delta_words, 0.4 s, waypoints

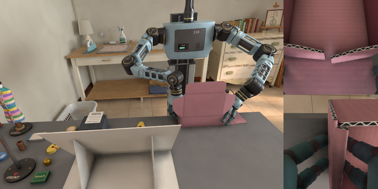R 164 551 751, 7 99 -13, 100 -7 2, 8, tips 19 -9 130, 19 15 129, -19 14 130, -19 -9 130. L 386 551 753, -69 72 -1, -1 1 100, 112, tips 18 73 128, 19 -80 124, -19 -74 126, -19 69 128. Base. Camera 1332, -3 47 88, 100 6 0

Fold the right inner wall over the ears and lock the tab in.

R right 2 down 5 away 1 tipleft 6 close 8t500507497i500492497m500492496r500512495 L down 2 away 1 tipright 1 close 1t500497501i500509505m499505502r500495502 B500500500
